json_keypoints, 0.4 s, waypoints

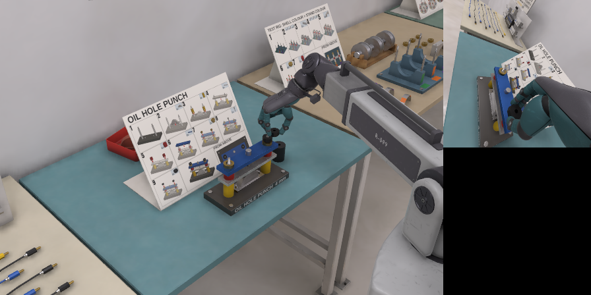R 622 -202 1020, 0 0 -100, 76 65 0, 23, tips 15 27 122, 24 64 123, 6 66 123, -8 29 64, -17 31 57. Base. Camera -89 909 1858, 52 -64 -57, -77 -64 0
{"arm": {"points": [622.1, -202.4, 1139.9, 605.8, -216.2, 1019.9, 638.5, -188.4, 1019.9], "thumb": [15.4, 27.2, 121.5], "index": [24.0, 63.8, 122.9], "middle": [6.1, 66.3, 122.8], "ring": [-7.6, 29.0, 64.2], "little": [-16.8, 31.3, 56.7]}, "base": [0.0, 0.0, 0.000]}

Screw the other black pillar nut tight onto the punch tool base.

{"arm": {"points": [660.3, -88.3, 1138.7, 653.4, -100.0, 1018.6, 667.3, -74.8, 1018.8], "thumb": [16.6, 40.6, 117.8], "index": [22.8, 56.4, 121.1], "middle": [5.9, 60.5, 120.9], "ring": [-8.0, 28.8, 63.3], "little": [-15.9, 31.0, 58.0]}, "base": [-0.1, 0.1, 0.000]}
